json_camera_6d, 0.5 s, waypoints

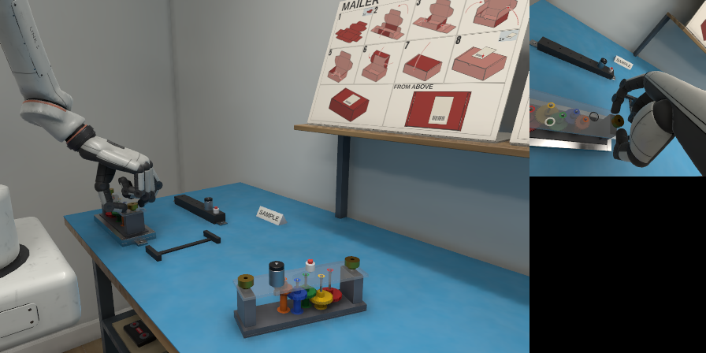R -312 82 918, 7 96 25, 95 -14 29, 9, tips 11 44 154, 39 87 157, 9 62 99, -14 58 89, -31 58 80. Base. Camera 361, -1 -97 -23
{"arm": {"position": [-0.312, 0.082, 0.918], "rotation": [-0.313, -0.220, 0.924, 0.947, -0.144, 0.286], "gripper": 0.009, "thumb": [0.011, 0.044, 0.154], "index": [0.039, 0.087, 0.157], "middle": [0.009, 0.062, 0.099], "ring": [-0.014, 0.058, 0.089], "little": [-0.031, 0.058, 0.080]}, "base": [0.000, 0.000, 0.000]}

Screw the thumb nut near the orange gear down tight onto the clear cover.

{"arm": {"position": [-0.312, 0.082, 0.918], "rotation": [-0.312, -0.219, 0.924, 0.947, -0.144, 0.286], "gripper": 0.000, "thumb": [0.017, 0.057, 0.153], "index": [0.035, 0.073, 0.154], "middle": [0.009, 0.062, 0.099], "ring": [-0.014, 0.058, 0.088], "little": [-0.030, 0.058, 0.080]}, "base": [0.000, 0.000, 0.000]}
